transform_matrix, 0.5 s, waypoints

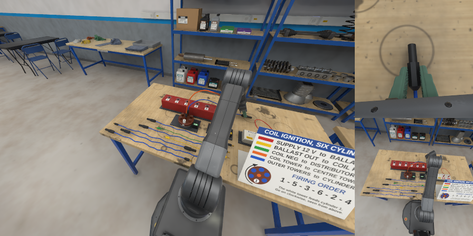R 733 -211 30, 3 -50 -86, -100 -6 0, 19. Base. Head 22 44. Camera -91 30 659, 66 26 -70, 37 -93 0
matrix: 0.052 -0.998 0.029 0.733 -0.863 -0.060 -0.502 -0.211 0.502 0.001 -0.865 0.030; gripper: 0.019
base: 0.000 0.000 0.000
head: 0.377 0.772

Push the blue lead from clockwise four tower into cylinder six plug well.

matrix: 0.029 -0.999 0.043 0.696 -0.999 -0.028 0.018 -0.155 -0.017 -0.043 -0.999 0.106; gripper: 0.000
